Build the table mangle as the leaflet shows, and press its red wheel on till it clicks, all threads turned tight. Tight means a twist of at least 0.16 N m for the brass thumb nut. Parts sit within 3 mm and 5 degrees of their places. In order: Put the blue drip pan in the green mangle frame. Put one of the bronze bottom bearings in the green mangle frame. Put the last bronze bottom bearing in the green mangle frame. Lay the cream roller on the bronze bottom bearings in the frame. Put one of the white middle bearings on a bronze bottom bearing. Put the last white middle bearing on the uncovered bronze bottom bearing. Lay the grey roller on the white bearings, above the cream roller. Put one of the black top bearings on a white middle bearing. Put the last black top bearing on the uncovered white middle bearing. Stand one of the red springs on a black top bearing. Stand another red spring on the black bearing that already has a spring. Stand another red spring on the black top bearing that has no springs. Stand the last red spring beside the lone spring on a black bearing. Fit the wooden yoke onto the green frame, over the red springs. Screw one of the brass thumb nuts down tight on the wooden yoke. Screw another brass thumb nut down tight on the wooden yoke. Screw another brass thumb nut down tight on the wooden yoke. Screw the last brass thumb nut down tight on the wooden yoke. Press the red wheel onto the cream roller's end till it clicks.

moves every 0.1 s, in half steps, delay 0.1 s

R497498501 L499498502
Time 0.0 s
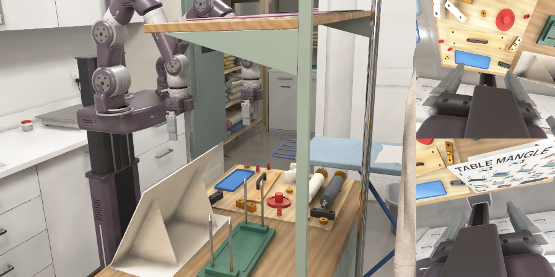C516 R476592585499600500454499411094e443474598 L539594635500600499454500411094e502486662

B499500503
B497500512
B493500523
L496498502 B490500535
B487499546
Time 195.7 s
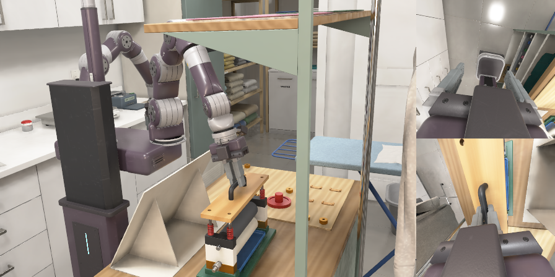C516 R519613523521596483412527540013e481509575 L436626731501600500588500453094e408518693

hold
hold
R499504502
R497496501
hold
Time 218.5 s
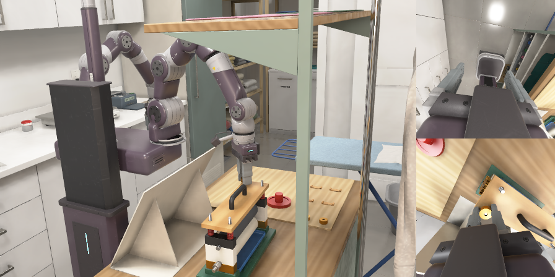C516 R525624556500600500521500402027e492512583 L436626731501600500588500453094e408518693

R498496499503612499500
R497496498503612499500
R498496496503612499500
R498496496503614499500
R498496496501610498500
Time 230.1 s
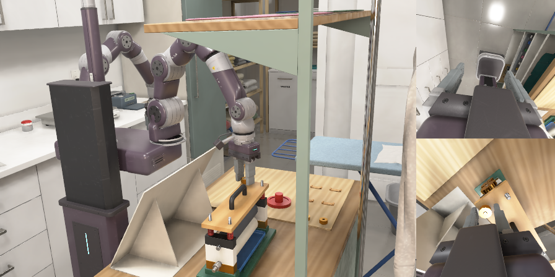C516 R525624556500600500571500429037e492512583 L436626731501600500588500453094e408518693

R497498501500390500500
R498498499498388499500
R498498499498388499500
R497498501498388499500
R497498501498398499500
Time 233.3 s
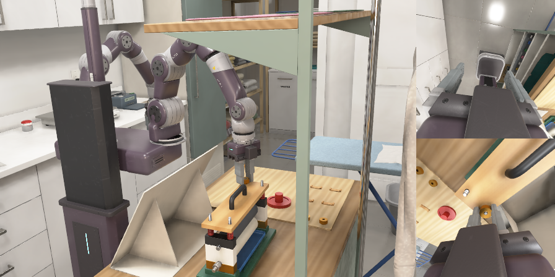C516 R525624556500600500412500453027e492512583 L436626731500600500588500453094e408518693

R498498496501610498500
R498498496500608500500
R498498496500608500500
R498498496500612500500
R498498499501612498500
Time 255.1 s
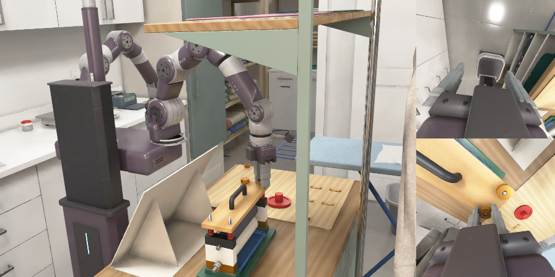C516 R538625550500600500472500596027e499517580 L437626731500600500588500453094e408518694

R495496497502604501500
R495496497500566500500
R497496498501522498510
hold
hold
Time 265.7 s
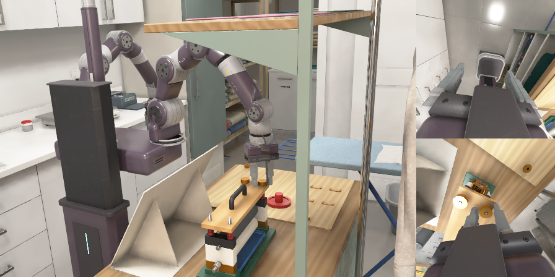C516 R538624550500600500595500532037e499517580 L436626731501600500588500453094e408518694

R497498501498436499500
R498498499500478500500
hold
R497498501500500500463
R497498501
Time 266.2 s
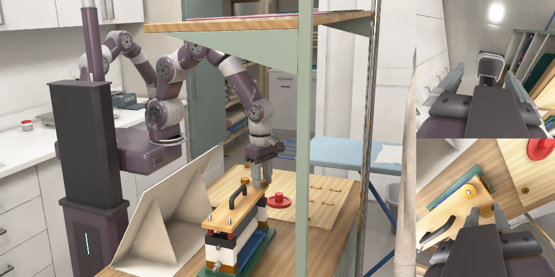C516 R538624550500600500575500566034e499517580 L436626731501600500588500453094e408518694

hold
hold
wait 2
R496498500500546500500
R496498500502592501500
R496498500502610501500
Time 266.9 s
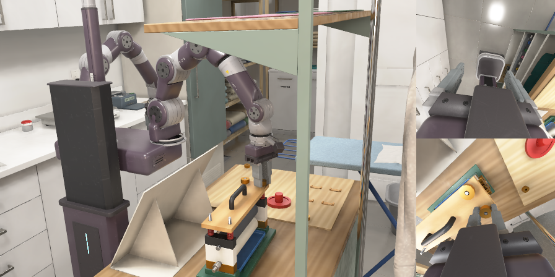C516 R538624550501600500583500556027e499517580 L436626731500600500588500453094e408518694

R496498500503610499500
R496498500503610499500
R496498500503610499500
R497498501503610499500
R498498499503610499500
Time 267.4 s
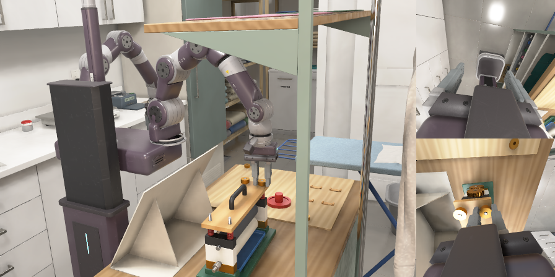C516 R538624550500600500591500458027e499517580 L436626731500600500588500453094e408518694

R498498499503610499500
R498498499503610499500
R498498499502610501500
R498498499502610501500
R498498499503608499500
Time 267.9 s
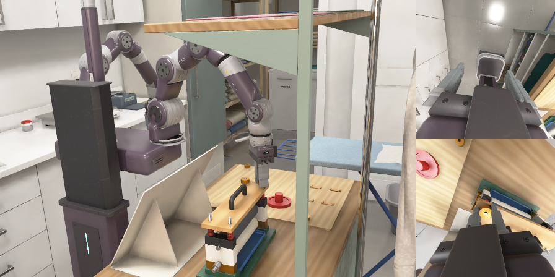C516 R538625550500600499510499400027e499517580 L436626731501600500588500453094e408518693

R498498499503610499500
R499498497503612499500
R499498497501612498500
R498496496502610497500
R498496496502610497500
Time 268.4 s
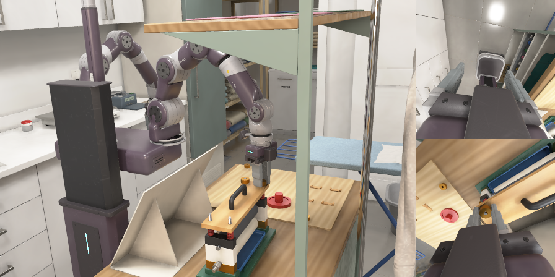C516 R538625550500600499420499440027e500517580 L436626731501600500588500453094e408518693

R498496496501610498500
R498496496501610498500
R498496496501612498500
R498496496501610498500
R497496498501610498500
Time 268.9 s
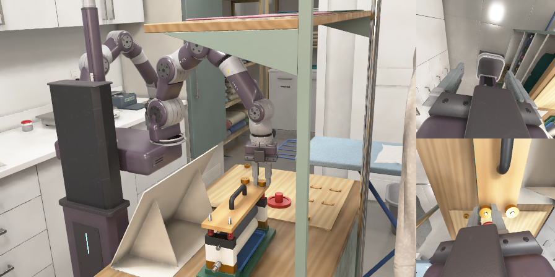C516 R538625550500600500407500537027e500517580 L436626731500600500588500453094e408518693

R498496499501612498500
R498498499501610498500
R498498499501612498500
R500498500501612498500
R499498497501604498500
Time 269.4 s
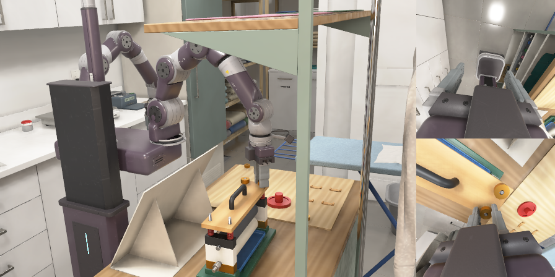C516 R538625550500600500483500599028e500517579 L436626731501600500588500453094e408518693

R499498497500566500500
R499498497500526500500
hold
hold
R497498498500502500511
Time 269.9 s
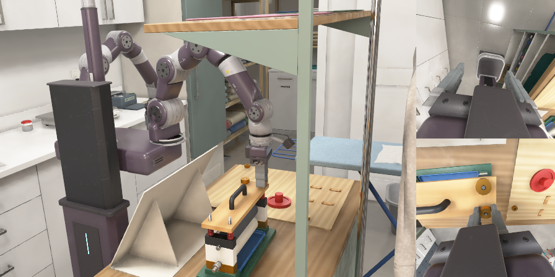C516 R538625550500600500532500595026e500517580 L436626731501600500588500453094e408518693

hold
hold
hold
R497486501
R499468502
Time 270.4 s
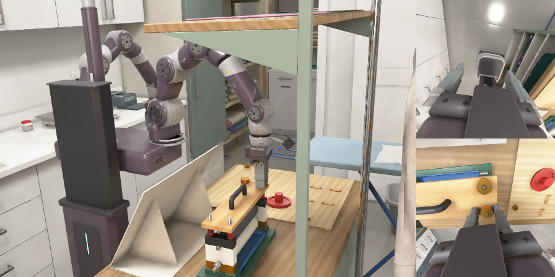C516 R538624550500600500533500594037e499517579 L436626731501600500588500453094e408518693

R499456513499496497500
R498454531498490496500
R500464558497478498500
R502476590499464502500
R502492613500454504500
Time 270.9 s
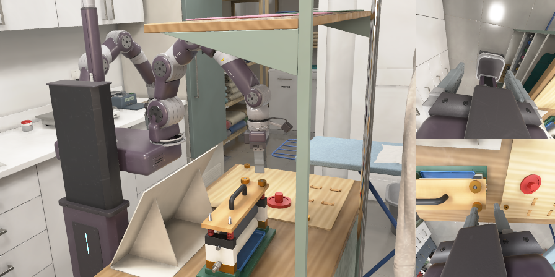C516 R538615559502600498521502598037e494511586 L436626731501600500588500453094e408518693

R499504626501444505500
R499514630501436505500
R499522630501430505500
R498528627503426507504
R498532627502422508500
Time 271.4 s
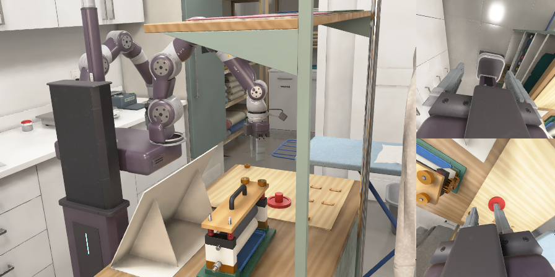C516 R539617592498600497465502594037e494508601 L436626731500600500588500453094e408518693

R498534625501420505500
R497536626503416507500
R497536626503414507500
R498536625504414505500
R498536625507414504500
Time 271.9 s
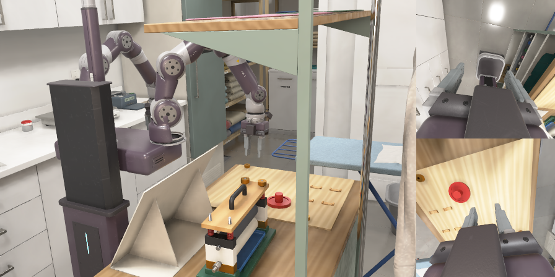C516 R539627626495600493410498543041e501513617 L436626731500600500588500453094e408518693

R498536625507414504500
R498536625507414504500
R497538626508414502500
R495538625509416501500
R497540626509418501500
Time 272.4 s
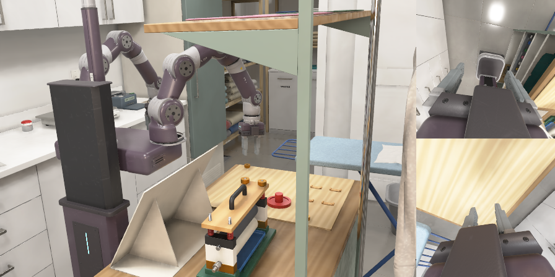C516 R539637659496600493407494465041e506523637 L436626731500600500588500453094e408518693

R499542623510422499500
R498546620511428497500
R498548604509440496500
R498548581508454495500
R499546553507472497500
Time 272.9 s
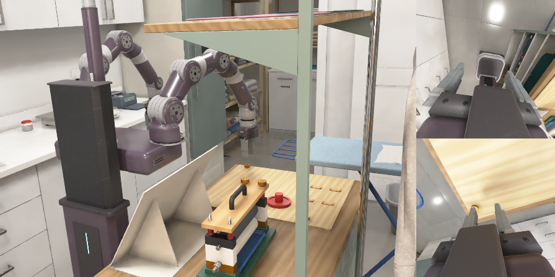C516 R539649690500600498446498416041e507538656 L436627731501600500588500453094e408518693

R498542527503486499500
R499534509503494499500
R499526502
R498518499
R498512499
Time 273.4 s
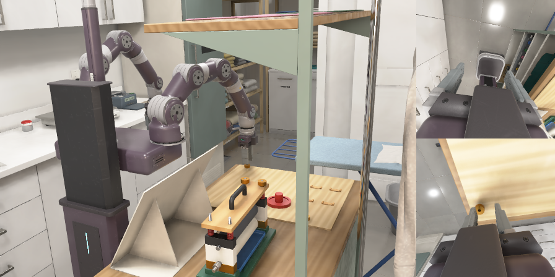C516 R539659695501600500455500411041e508548661 L436626731501600500588500453094e408518693

R498506499
R498502499500500500500
R498500499
hold
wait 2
R497478501500492500500
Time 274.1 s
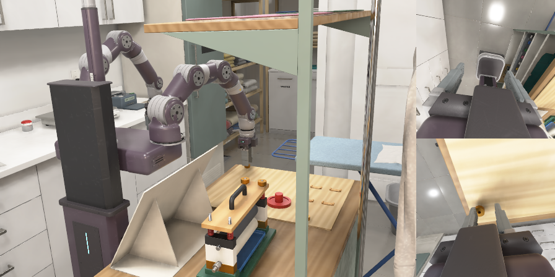C516 R539661695500600500455500411041e509550662 L436626731501600500588500453094e408518693

R497458505502482501500
R497460517502476501500
R498476527501476498500
R497502521500482500500
R497522512499490502500
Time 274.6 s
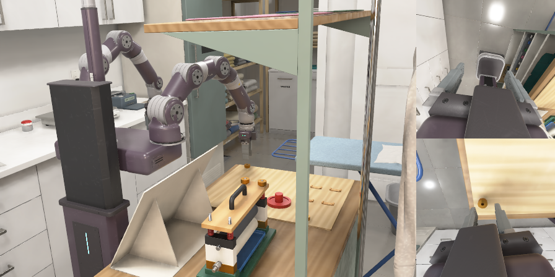C516 R539654699500600501469501405041e507546662 L436626731501600500588500453094e408518693

R500524504500496500500
R500518500
R498512499
R498508499
R498504499
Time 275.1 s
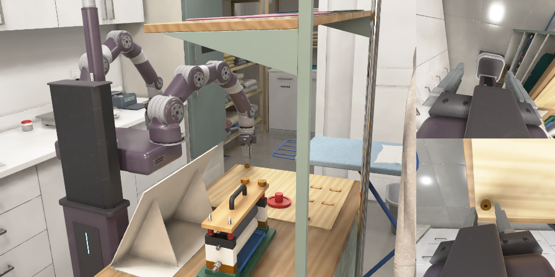C516 R539659700500600500474500403041e508551664 L436626731501600500588500453094e408518693

hold
hold
hold
hold
R498516496
R499530497498498499500
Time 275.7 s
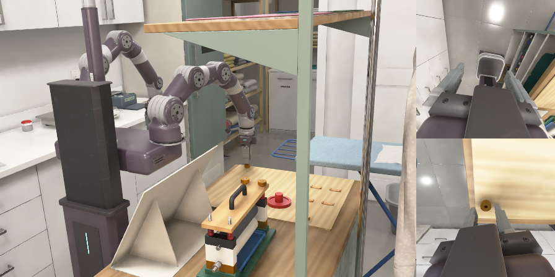C516 R539660700500600501474501403041e508551664 L436626731501600500588500453094e408518693

R499530497
R498520499500500500500
R498510499
R498502499
hold
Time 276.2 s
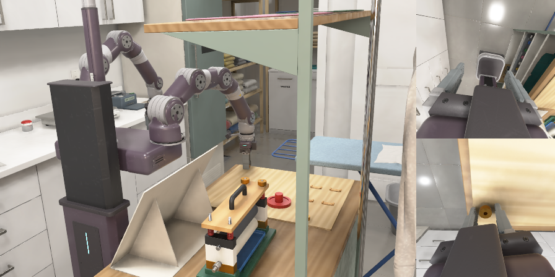C516 R539667700500600500474500403041e509557665 L436626731501600500588500453094e408518693

R498498499500500500460
hold
hold
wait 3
R498484499
R498468499
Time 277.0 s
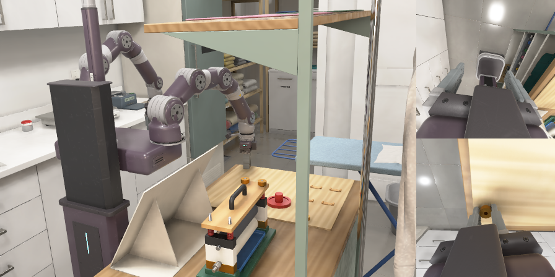C516 R539667700500600499474499403027e509557665 L436626731501600500588500453094e408518693

R498458499
R497456498
R497466498
R498480499
R500488500
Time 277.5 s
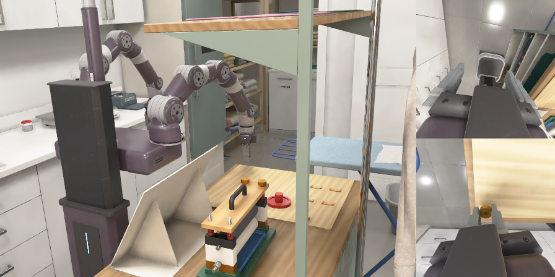C516 R539658700500600500474500403027e507550664 L436626731501600500588500453094e408518693

hold
hold
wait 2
B499500500
B491500501
B478499502
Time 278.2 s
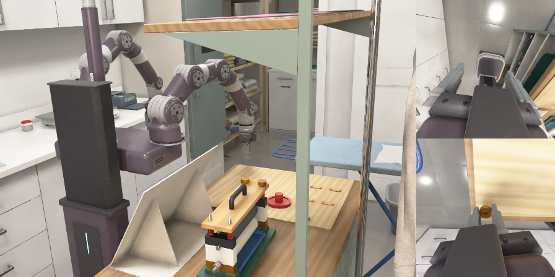C516 R539656700500600499474499403027e507549663 L436627731501600500588500453094e408518693

B463499503
B451499504
B443499505
B443498505
B449499505
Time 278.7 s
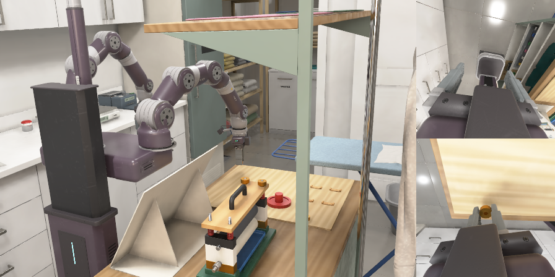C516 R528656683500600500476500403027e497548646 L425626712501600500589500454094e397518674

B460499504
B474499502
B489499501
hold
hold
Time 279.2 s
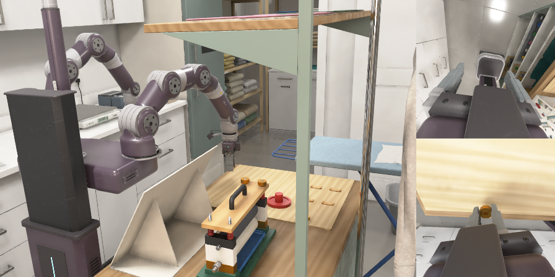C516 R519656667500600500477500403027e489549630 L416626695501600501589500455094e389518658

hold
R496494495
hold
hold
hold
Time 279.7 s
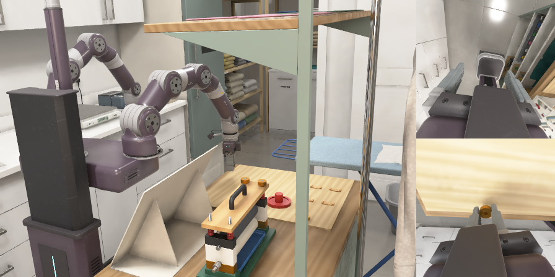C516 R520656668500600500477500403027e489549630 L416626696501600500589500455094e389518658

hold
R499490478499498502500
R498482452495496504500
R502470422493494508500
R506462401493490512500
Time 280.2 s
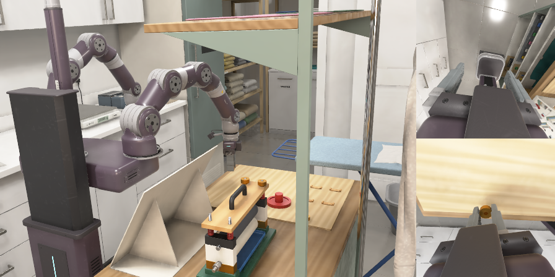C516 R520655664499600498478498402027e490546628 L416627696501600500589500455094e389518658

R511454388493490515500
R511450381494490517500
R508448379499490518500
R505446379503492518500
R502444380506490517500
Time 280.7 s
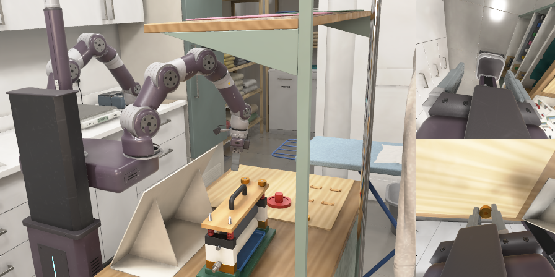C516 R522643634485599495488493401027e494532611 L416627696501600500589500455094e389518658

R500444379509488517500
R499446381513486513500
R497446381518484509500
R492446381520478502500
R489446382520474498500
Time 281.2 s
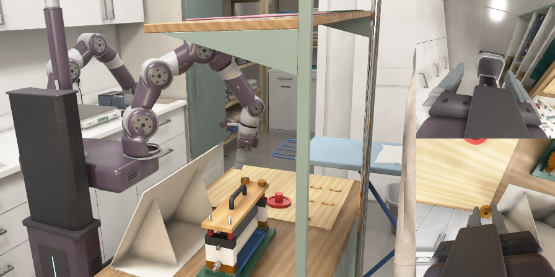C516 R523629603473596505499504400027e494521588 L416626696501600500589500455094e389518658

R488446381520468491500
R487448378519460484500
R484450379515452479500
R480452378511446474500
R476454376505440473500
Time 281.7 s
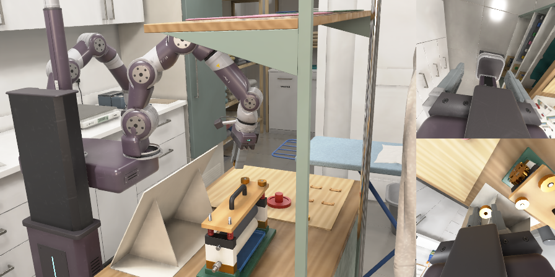C516 R520616571480597516533522408027e483511569 L416626696501600500589500455094e389518658

R475456375499432471500
R469458372493426473500
R465462372488422474500
R461468374485420479500
R457474374481418484500
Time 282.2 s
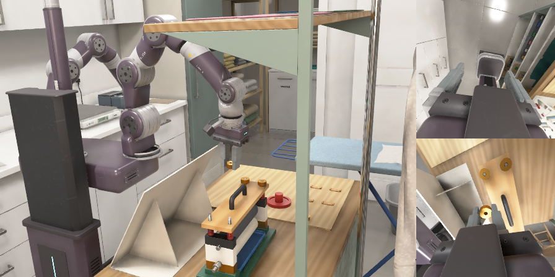C516 R513605538497599510585508447027e468505561 L416626696501600500589500455094e389518658

R452484373482418491500
R451496375483420497500
R454512391488430500500
R458524410493442503500
R472536441500462504500
